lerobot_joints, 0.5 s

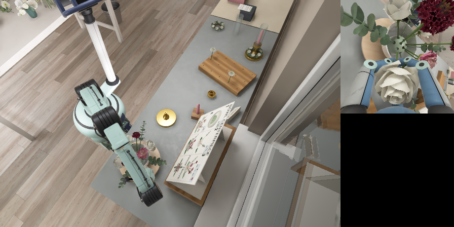R joints 25 53 65 6 102 -116, 418 -184 163, -61 36 -71, 14 92 35, 2, tips 0 -10 143, 7 4 143, -7 4 143. Torso joints 303. Base. Camera 758 -326 1236, -30 40 -87, 86 50 -7
{"j1.pos": 25.3, "j2.pos": 52.6, "j3.pos": 65.4, "j4.pos": 6.0, "j5.pos": 101.7, "j6.pos": -116.4, "grip.pos": 1, "thumb_x.pos": 0.0, "thumb_y.pos": -9.8, "thumb_z.pos": 143.3, "index_x.pos": 7.0, "index_y.pos": 4.4, "index_z.pos": 142.8, "middle_x.pos": -7.5, "middle_y.pos": 4.4, "middle_z.pos": 143.0, "t1.pos": 303.4, "forward.pos": 0.0, "left.pos": 0.0, "turn_left.pos": 0.0}

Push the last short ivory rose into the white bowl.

{"j1.pos": 25.0, "j2.pos": 50.2, "j3.pos": 72.3, "j4.pos": 6.1, "j5.pos": 96.2, "j6.pos": -116.7, "grip.pos": 0, "thumb_x.pos": 0.0, "thumb_y.pos": -5.8, "thumb_z.pos": 141.4, "index_x.pos": 1.6, "index_y.pos": 1.9, "index_z.pos": 140.6, "middle_x.pos": -1.7, "middle_y.pos": 1.1, "middle_z.pos": 140.1, "t1.pos": 303.4, "forward.pos": 0.0, "left.pos": 0.2, "turn_left.pos": 0.0}
